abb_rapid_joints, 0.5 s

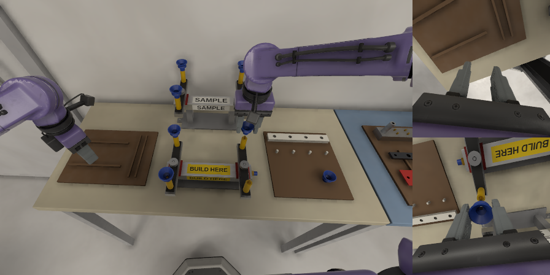R joints 138 26 41 102 -27 -77 74, 492 -145 1024, 0 0 -100, 10 100 0, 39. L joints 100 76 86 118 -47 -115 -140, 437 318 1002, 0 0 -100, -64 -77 0, 38. Torso joints 756. Base. Camera 125 -3 1464, 61 -3 -79, -5 -100 0
T_ROB_R: MoveAbsJ [138.4,26.4,40.7,102.3,-27.5,-76.9,74.4], vmax, fine, tool0;
T_ROB_R: g_MoveTo 38.7;
T_ROB_L: MoveAbsJ [99.8,75.8,86.1,117.8,-47.3,-114.7,-139.7], vmax, fine, tool0;
T_ROB_L: g_MoveTo 37.5;
Set_torso [755.7];
Set_base [0.0,0.0,0.0];

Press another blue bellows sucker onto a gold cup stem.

T_ROB_R: MoveAbsJ [138.0,26.4,40.3,103.0,-28.5,-75.5,74.4], vmax, fine, tool0;
T_ROB_R: g_MoveTo 28.8;
